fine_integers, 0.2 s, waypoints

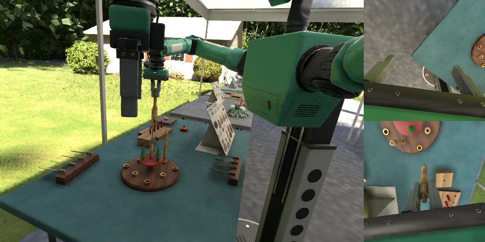R 533 -266 345, 0 0 -100, 95 -31 0, 15. L 589 369 450, 0 0 -100, 0 -100 0, 110. Base. Camera 564 685 515, -17 -94 -30, -98 15 8
53267,-26580,34460,25360,18481,10,1478,58864,36912,44993,-31414,-11,36,11000,0,0,0

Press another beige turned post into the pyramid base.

52507,-21394,34689,24385,19900,60,0,58854,36914,44992,-31411,-10,17,11000,0,0,-1
